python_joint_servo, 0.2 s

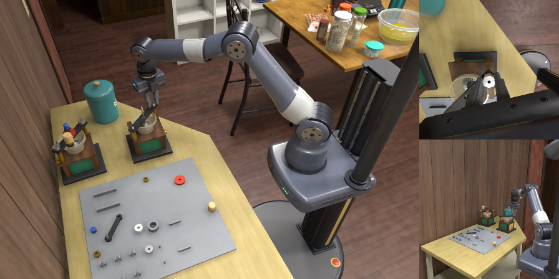R joints 37 51 48 0 81 35, 534 -356 174, 0 0 -100, -95 -31 0, 22. Torso joints 590. Base. Camera 645 656 977, -22 -67 -71, -95 33 -1
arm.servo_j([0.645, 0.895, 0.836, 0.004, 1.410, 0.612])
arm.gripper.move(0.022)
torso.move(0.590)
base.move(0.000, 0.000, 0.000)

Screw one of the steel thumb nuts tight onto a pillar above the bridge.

arm.servo_j([0.645, 0.891, 0.845, 0.004, 1.395, 1.109])
arm.gripper.move(0.000)
